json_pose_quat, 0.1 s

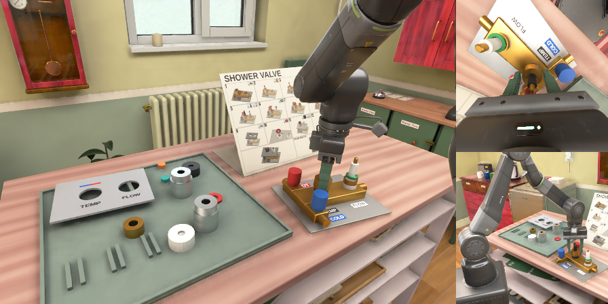R 531 27 71, 0 -1 -100, -95 31 0, 47. Base. Camera -36 252 418, 89 1 -45, 3 -100 3
{"arm": {"position": [0.531, 0.027, 0.071], "rotation": [0.002, 0.588, -0.809, 0.002], "gripper": 0.047}, "base": [0.000, 0.000, 0.000]}

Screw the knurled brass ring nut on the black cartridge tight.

{"arm": {"position": [0.531, 0.028, 0.072], "rotation": [0.001, 0.763, -0.646, 0.002]}}
